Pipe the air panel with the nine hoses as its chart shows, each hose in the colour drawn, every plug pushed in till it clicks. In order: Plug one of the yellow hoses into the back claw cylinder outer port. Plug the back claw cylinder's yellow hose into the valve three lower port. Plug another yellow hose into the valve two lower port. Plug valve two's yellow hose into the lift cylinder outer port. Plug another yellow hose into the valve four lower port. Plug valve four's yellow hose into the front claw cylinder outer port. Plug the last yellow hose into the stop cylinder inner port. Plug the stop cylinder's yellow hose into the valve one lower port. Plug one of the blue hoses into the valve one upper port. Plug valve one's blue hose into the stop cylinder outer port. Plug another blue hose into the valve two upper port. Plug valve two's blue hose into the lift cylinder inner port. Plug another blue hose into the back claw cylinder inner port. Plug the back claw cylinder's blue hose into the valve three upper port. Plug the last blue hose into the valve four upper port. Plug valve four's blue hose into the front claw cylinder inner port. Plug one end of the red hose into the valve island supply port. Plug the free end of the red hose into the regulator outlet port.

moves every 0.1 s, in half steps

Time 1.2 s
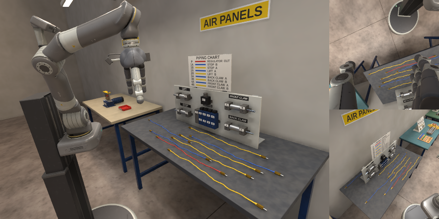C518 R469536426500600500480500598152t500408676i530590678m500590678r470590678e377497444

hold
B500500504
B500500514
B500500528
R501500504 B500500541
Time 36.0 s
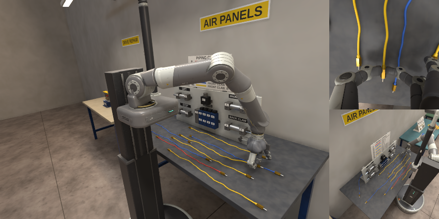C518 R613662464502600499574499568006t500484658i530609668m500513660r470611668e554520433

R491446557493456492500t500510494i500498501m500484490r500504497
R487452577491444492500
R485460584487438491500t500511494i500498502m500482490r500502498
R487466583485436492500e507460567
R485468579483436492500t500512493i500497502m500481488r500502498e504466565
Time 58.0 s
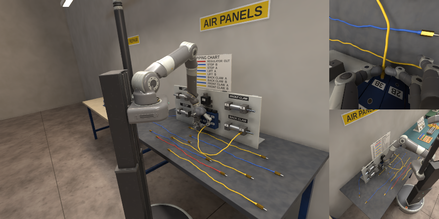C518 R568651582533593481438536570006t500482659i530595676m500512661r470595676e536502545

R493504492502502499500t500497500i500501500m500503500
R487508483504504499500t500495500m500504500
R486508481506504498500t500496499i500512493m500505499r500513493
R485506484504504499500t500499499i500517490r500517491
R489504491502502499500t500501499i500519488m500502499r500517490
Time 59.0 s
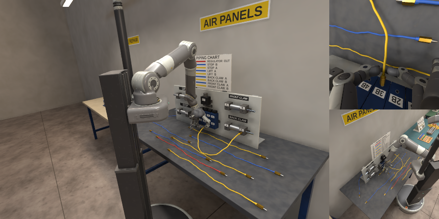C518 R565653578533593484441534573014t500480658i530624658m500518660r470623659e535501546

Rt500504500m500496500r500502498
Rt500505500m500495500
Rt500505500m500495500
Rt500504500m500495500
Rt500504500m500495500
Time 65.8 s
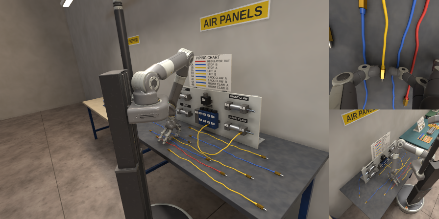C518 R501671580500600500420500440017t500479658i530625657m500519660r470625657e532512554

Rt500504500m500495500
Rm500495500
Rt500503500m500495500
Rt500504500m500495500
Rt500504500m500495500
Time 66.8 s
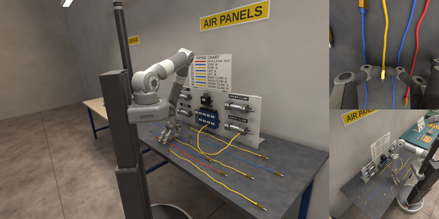C518 R501671580500600500420500440006t500482658i530619662m500512660r470621660e532512554

Rt500506497i500494504m500490495r500496503
Ri500495503r500499501
Rt500507496i500496503m500489494r500498501
hold
Rt500508496i500498502m500487493
Ri500497502m500487492r500495503
hold
Rt500509495i500496502m500485491r500495503
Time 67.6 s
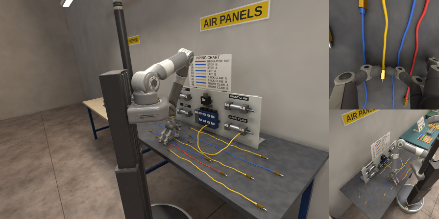C518 R501671580499600500420500440006t500483658i530613666m500512661r470612666e532512554

R500490500499502498500
R500474500t500510494i500496503m500484490r500496503
R504460501499508498500
R513450502499518496500t500511494i500497502m500483489r500497502
R533446505498532492500
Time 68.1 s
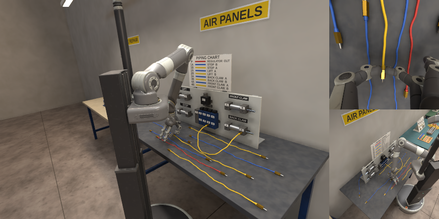C518 R502663580501600500416501446006t500483658i530608669m500512661r470608669e531504551

R561448509495546489500t500512493i500497501m500481488r500498501
R579456513496556485500
R585464513497562482500t500513493i500498501m500480487r500498501
R587470512498566480500
R585472513500566479500t500513492i500498502m500478486r500497502
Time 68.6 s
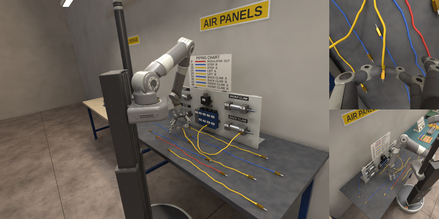C518 R524651583514599493401514498005t500483659i530605671m500512661r470605671e532496546

R584472515502564479500
R585472515505564476500t500514491i500497502m500477484r500497502e498494499
R589476514507562475500e498500501
R593484511508556477500t500515491m500476483r500497501
R581500508507546481500t500515490i500497501m500475482r500497501
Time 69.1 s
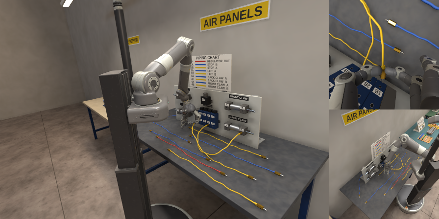C518 R549645587528595485423532555005t500483659i530602673m500512661r470601673e532495546

R559522504504532486500
R539536499503520489500t500516490i500497501m500474481r500498501
R524536497
R512526497t500517489i500498501m500473480r500498501
R503512497
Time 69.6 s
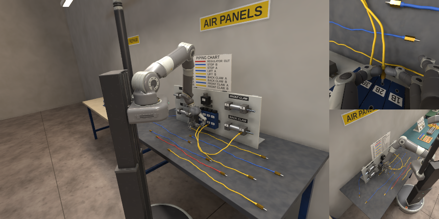C518 R559652587532593482436536568005t500483659i530598674m500512661r470598674e533503549

R500502500502500499500t500518488i500498501m500472478r500497501
hold
hold
Ri500498501r500499501
hold
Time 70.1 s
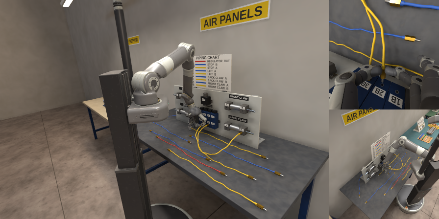C518 R559653587532593482436535569005t500483659i530596675m500512661r470595675e533503549

hold
R502498501
R506498505
R507498508
R507498508
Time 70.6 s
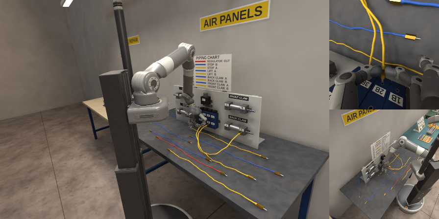C518 R560652588532593482436535569005t500483659i530595676m500512661r470595676e533504549

R508500506
R506500505
R504498505
R502496508
R502494508
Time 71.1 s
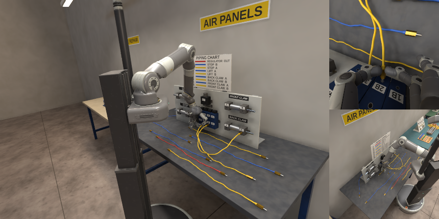C518 R562652589532593482436535569005t500483659i530595676m500511661r470595676e534504549

R503492512
R504490515
R507490517
R509492516
R509494516
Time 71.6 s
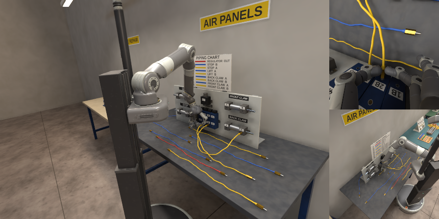C518 R562651591532593482437535569005t500483659i530595676m500511661r470595676e534505549

hold
hold
R502496508t500516489m500474481
R501498504t500508496m500487493
R501498502t500499500m500500501
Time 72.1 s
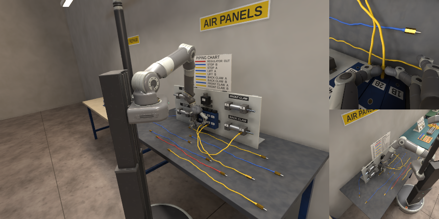C518 R562651591532593482437535569005t500483659i530595676m500511661r470595676e534505549

R499500498t500498500m500502500
R493502492501502498500t500497500m500503500
R487506483503506497500t500496500m500504500
R484508480503506497500t500496499i500511494m500506499r500511494
R486506481503506497500t500499499i500517491m500504499r500519489
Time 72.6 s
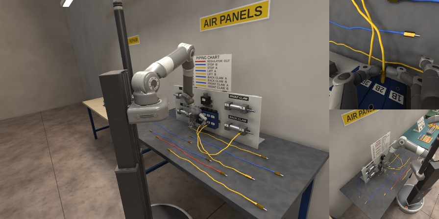C518 R560653588533593483439535571013t500479659i530597675m500516661r470597675e533503550

R490504488t500501499i500517490r500520488
Ri500516489r500518488
Ri500514490
Rt500501500r500508494
Ri500506495
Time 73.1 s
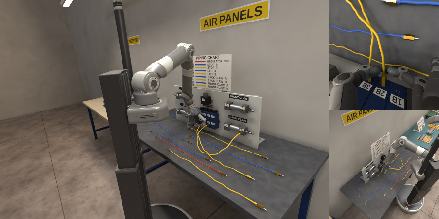C518 R559653587534593483441535573015t500480658i530622659m500518660r470622659e532503550

hold
Rt500504500m500496500r500501499
Rt500505500m500495500r500501499
Rm500495500
Rt500504500m500495500
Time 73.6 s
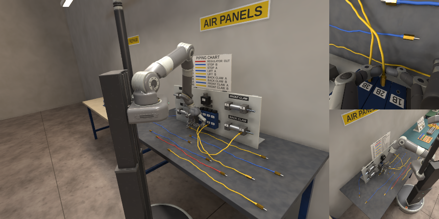C518 R559653587534593483441535573007t500484658i530624657m500514660r470624657e532503550

Rt500504500m500495500
Rt500504500m500495500
Rt500504499m500494499
R501500502t500500499m500497499
Rt500507496i500497503m500488493r500497502
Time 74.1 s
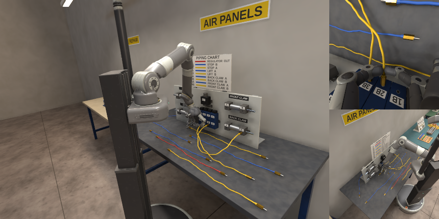C518 R559653587534593483441535573002t500486659i530624657m500511662r470625657e532503550

R500500500t500513492i500493506m500479486r500494505
Rt500518488m500472479r500493506
Ri500492506r500492506
Ri500492506m500475482r500492506
R505498503t500516490i500492506r500492506
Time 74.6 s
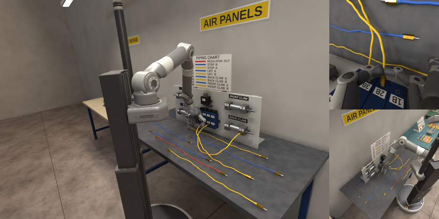C518 R559653587534593483441535573000t500489657i530615665m500507659r470615665e532503550

R508498506i500492505r500492505
R509498508i500492505r500492505
R510496512i500492505r500492505
R513496515i500492505r500492505
R515496515r500492504
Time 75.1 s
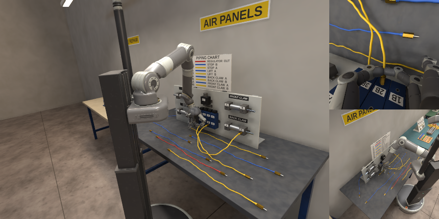C518 R560653588534593483441535573000t500489657i530603673m500507659r470603673e532504550

R515496515r500495502
R517496516r500497501
R520498517r500497501
R519498515
R515496515
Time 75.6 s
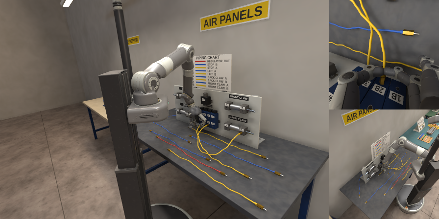C518 R561653589534593483441535573000t500489657i530599675m500507659r470596676e532505550

hold
Rm500475482
hold
hold
hold
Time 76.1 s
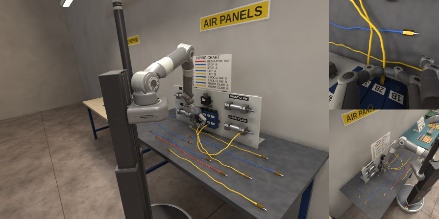C518 R561653589534593483441535573000t500489657i530599675m500507659r470595676e532505550

hold
hold
hold
R511498509t500513491i500503498m500479485r500503499
R506498505t500502497i500512492m500494494r500514493
R502498501t500490502i500515490m500510500r500519489
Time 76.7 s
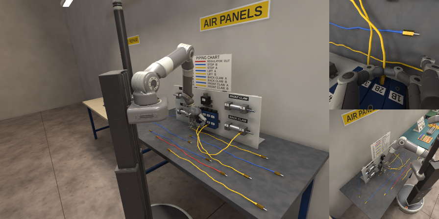C518 R560653589534593483441535573000t500488657i530603673m500507659r470600674e532504550

R500496500t500487501i500520486m500515501r500516490
R497486503t500486501i500515489m500515501r500516489
R488474503500500500500t500491500i500510492m500509501r500513490
R483460505t500497500m500503500
R478450504500502500500e492462488
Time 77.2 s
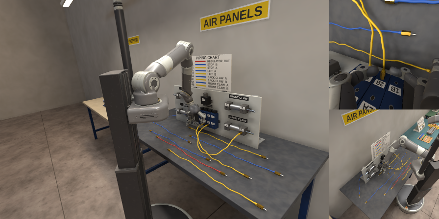C518 R558647590534593484441535573026t500474658i530624658m500524660r470624658e531499549

R477444486502506501500m500499500e495450474
R480444458504514501500t500501500e495438462
R487460420509520502500
R499482394511526501500
R507498381511530503500
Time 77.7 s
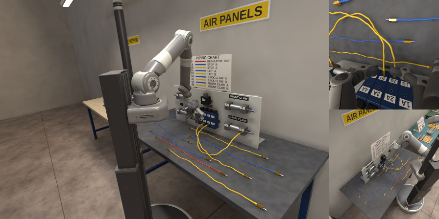C518 R554636574532594485452529583024t500475658i530625657m500523660r470625657e530484538

R509504381514534504500
R511506378514538504500
R514506377514538504500e526476438
R525508378514540504500
R534508382514544504500
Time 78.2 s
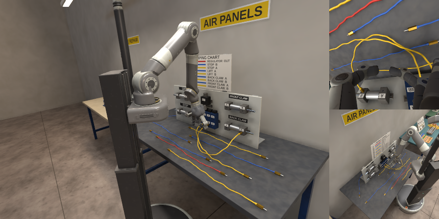C518 R558637541524597489484515598024t500475658i530625657m500523660r470625657e536475522

R541508384514544506500
R548508386512544507500
R550508386512546507500
R549508390512544507500
R547506397510540505500
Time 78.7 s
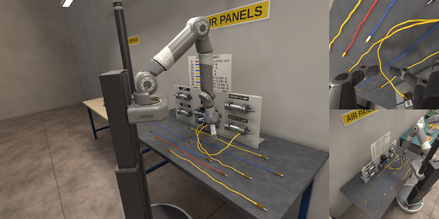C518 R570640509514599493527503596024t500475658i530625657m500523660r470625657e545475498

R544506406508536506500
R544506406506536507500e520514396
R548506399506538507500e513518392
R549508394508538506500e508522390
R549508390506536507500e502526393
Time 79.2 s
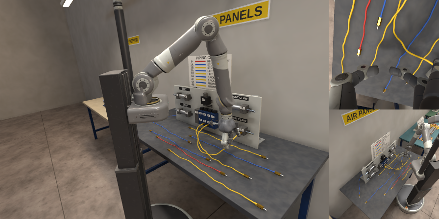C518 R583641482506600497560499580024t500475658i530625657m500523660r470625657e549479469

R551510389506534505500e497530397
R549518394506530505500e498544399
R540532409504524505500
R525554443501518504500
R512556478501512502500
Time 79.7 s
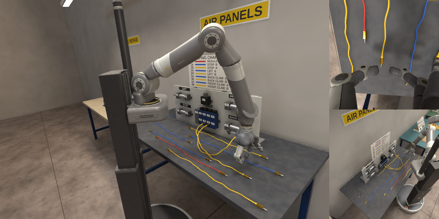C518 R594649456500600500579500562024t500475658i530625657m500523660r470625657e551492446

R503530495
hold
R498498501
hold
hold
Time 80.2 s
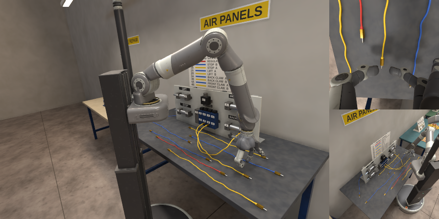C518 R594653455500600500580500560024t500475658i530625657m500523660r470625657e552495446

R499532496
R495562491
R495568491
R499556496
R498544499499502498500
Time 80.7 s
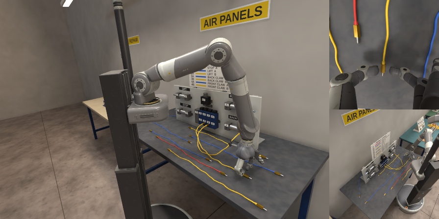C518 R594667454499600500580501560024t500475658i530625657m500523660r470625657e557506446

R498534499
R500520500
hold
hold
hold
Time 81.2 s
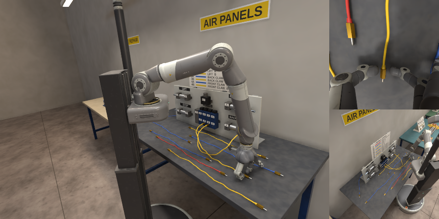C518 R594672454500600500581500559024t500475658i530625657m500523660r470625657e558510447

hold
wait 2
Rt500504500m500495500
hold
Rt500504500m500495500
Rt500504500m500495500
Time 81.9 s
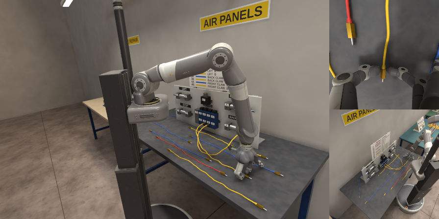C518 R594672454500600500581500559015t500479658i530625657m500518660r470625657e558510447

Rm500495500
Rt500503500m500495500
Rt500504500m500495500
Rt500499500m500495500
Rt500502498i500498502m500496497r500498501
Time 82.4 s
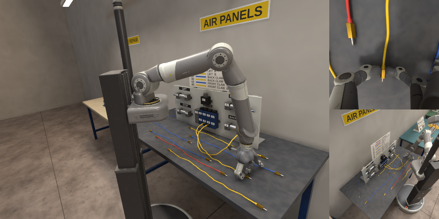C518 R594671454500600500581500559007t500481658i530625657m500512660r470625657e558510447

Ri500496503m500496497r500497503
Rt500506498i500496504m500494497r500496503
Ri500496503m500493497r500494505
Ri500495504m500492496r500496503
Rt500506497m500491495r500501499
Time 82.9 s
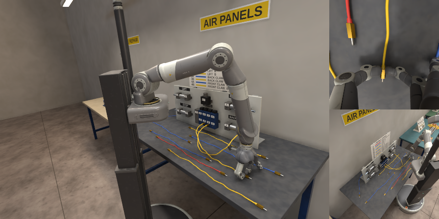C518 R594672454500600500581500559006t500483658i530618663m500512660r470615665e558510447

Ri500495504m500490495r500503497
Rt500507496i500495503m500489494r500503498
hold
Ri500497502m500488493r500502498
hold
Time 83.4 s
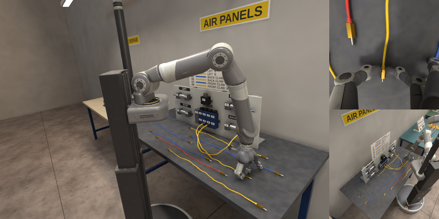C518 R594671454500600500581500559006t500483658i530613666m500512660r470615666e558510447

Rt500508496i500497503m500486492r500501499
Rt500509495i500496503m500485491r500502498
R500492500
R500474500501498502500t500510494i500498501m500484490r500502498
R492460500501496502500t500511494i500498501m500483490
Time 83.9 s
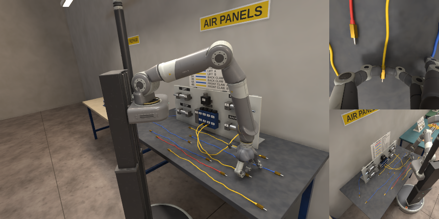C518 R594668454500600500580500560006t500483658i530610668m500512660r470610669e557508446

R476454503500494500500i500497501m500482489r500504497
R453454511500492500500
R428456517501490502500t500512493i500497502m500481488r500504497
R409462522501486504500
R397468532503484503500t500513493i500497502m500480487r500503498
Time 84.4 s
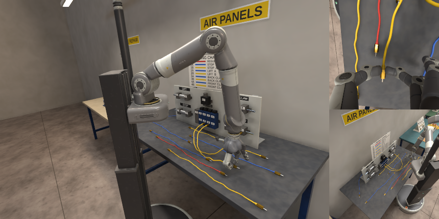C518 R575656458499600501573500568005t500483658i530606671m500512661r470610669e552492450

R397472547503484503500t500513492m500479486
R405476567503482503500
R418482582501480504500t500514492i500498501m500477485r500500499
R429488593501480504500
R435490600503478503500t500515491i500497502m500476484r500499501
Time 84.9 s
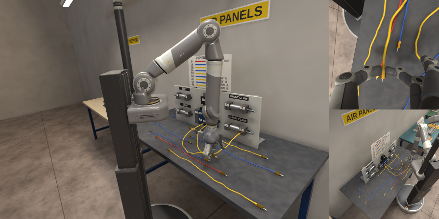C518 R552650480497600503560499580005t500483658i530603672m500512661r470611668e553483477

R438492601503476503500i500497502m500476483r500493504
R438492601503476503500t500515490i500497502m500475482
R440492603505476503500t500516490i500497501r500499501
R443488604505476503500m500474481r500506496
R447484605505476503500
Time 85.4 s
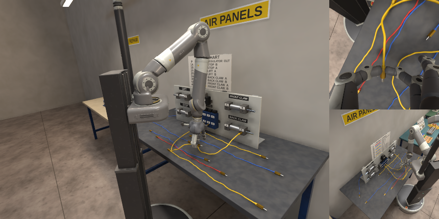C518 R535647509494600506539497592005t500483658i530598674m500512661r470606672e547480508

R454478607505474503500t500517489i500498501m500473480r500504497
R463472609507474502500m500472479r500503498
R471466608507474502500
R477460609507474502500i500498501r500503498
R480456610507474502500
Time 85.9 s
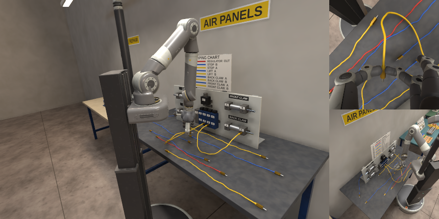C518 R526638539491599509515492599005t500483658i530596676m500512661r470606672e535473519

R484456609507474502500
R484458609507474502500
R484458609507474502500
R484456609509474502500
R484456609508474500500
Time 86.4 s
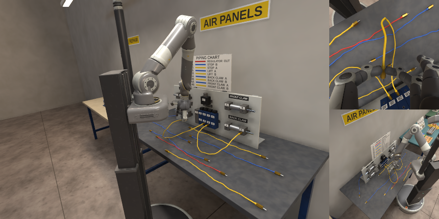C518 R522626570488599512489487599005t500483658i530596676m500512661r470605672e532469518

R484456609506476500500e505510509
R482458611507476502500e508516512
R484458609509478502500e506518519
R482456609508478500500e503518526
R482456609508478500500e503522530
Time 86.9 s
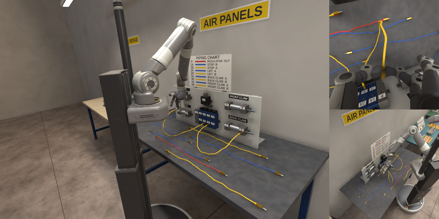C518 R517613601485598515467481593005t500483658i530596676m500512661r470605672e532473523

R482458609506478500500e500526535
R482456611506480500500e495528541
R482456611508482498500e492528544
R482458609508484498500
R481458607506484500500
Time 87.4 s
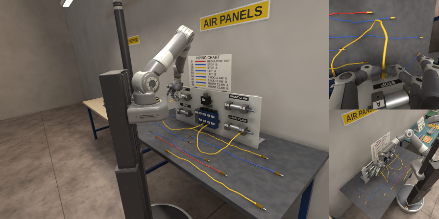C518 R512601632483597517451477584005t500483658i530596676m500512661r470605672e531481535

R483462605506486500500
R483474599506488498500
R486496581506490498500
R489524555504492499500
R494538531
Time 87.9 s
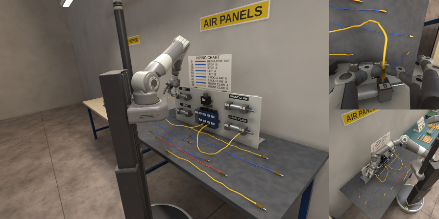C518 R508601654481597517442475578005t500483658i530596676m500512661r470605672e525493550

R496538516
R498526507
hold
R499502498502500499500
hold
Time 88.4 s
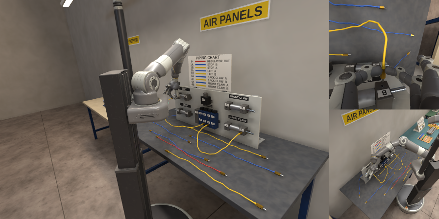C518 R508605655482597518442474577005t500483658i530596676m500512661r470605672e525497553

hold
hold
hold
R504500501i500499500m500471478
R507500504
R510498505
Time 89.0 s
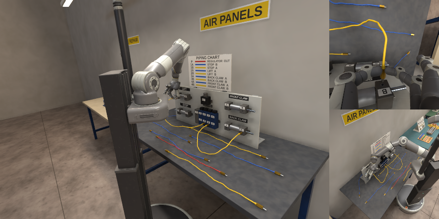C518 R509605656482596519442474577005t500483658i530594676m500512661r470605672e525498553

R508498506
R507500504
R507500504
R507498504
R506500505
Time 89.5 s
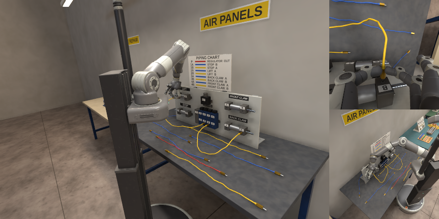C518 R511605658481596519442474577005t500483658i530594676m500512661r470605672e525499554

R506500505
R507500504
R507500504
R510500505
R512500507
